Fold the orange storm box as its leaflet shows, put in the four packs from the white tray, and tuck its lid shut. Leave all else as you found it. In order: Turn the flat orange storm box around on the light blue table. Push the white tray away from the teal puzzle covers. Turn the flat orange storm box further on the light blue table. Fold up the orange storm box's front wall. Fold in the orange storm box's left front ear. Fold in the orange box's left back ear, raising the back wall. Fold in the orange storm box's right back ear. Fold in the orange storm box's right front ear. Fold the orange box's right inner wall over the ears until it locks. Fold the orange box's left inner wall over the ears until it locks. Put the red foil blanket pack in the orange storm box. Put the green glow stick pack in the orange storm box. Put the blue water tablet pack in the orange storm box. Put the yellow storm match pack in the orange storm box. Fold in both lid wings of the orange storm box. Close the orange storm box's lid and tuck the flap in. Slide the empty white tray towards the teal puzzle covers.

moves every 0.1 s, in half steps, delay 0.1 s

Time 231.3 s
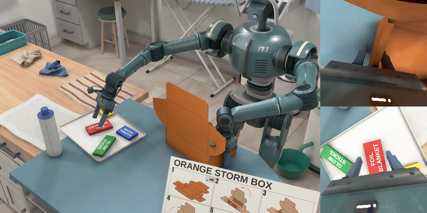C534 R418758611457587478455500589070e487705683 L554768545499600495433504574040e627692548

hold
R499504502501500498503 L500500500500500500478
R499518502505500487500 L500494500503500503500
R502534501511498479500 L500486500505502504465
R504544500510498482500 L500488500505502504500
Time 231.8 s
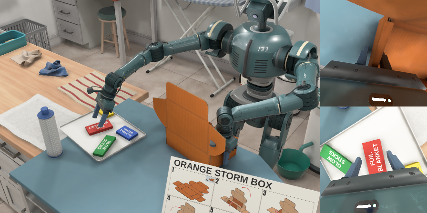C534 R417760612460589480455500589073e487706681 L554767546499600495433503574026e628692547

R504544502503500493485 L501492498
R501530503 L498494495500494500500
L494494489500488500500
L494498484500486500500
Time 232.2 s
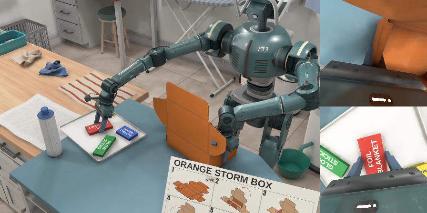C534 R418768612467593483455500589061e489708674 L554765545497600497433500574010e629691547

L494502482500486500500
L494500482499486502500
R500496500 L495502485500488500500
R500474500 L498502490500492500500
